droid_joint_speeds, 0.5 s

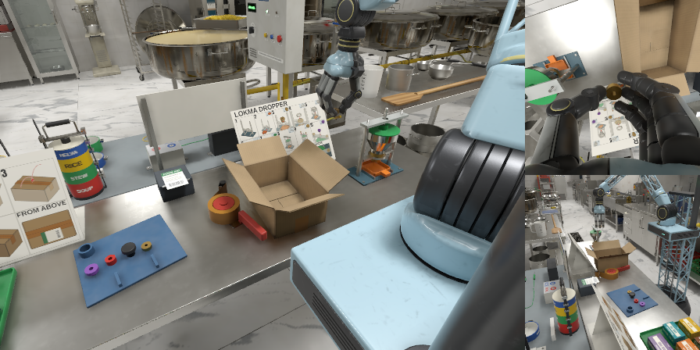R joints 70 36 62 111 -34 55 -65, 613 -219 1120, 3 7 -100, 30 95 8, 24, tips 0 -22 175, 30 16 176, 0 25 179, -30 15 176. Torso joints 589. Camera -86 406 1470, 74 -37 -56, -46 -89 -3

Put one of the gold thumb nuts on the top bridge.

[0.27, 0.32, 0.17, -0.35, -0.23, 0.41, -1.24, 0.94, 0.000, 0.000, 0.000, 0.000, 0.000, 0.000, 0.000, 0.000, 0.000, 0.000, 0.000, 0.000, 0.001]
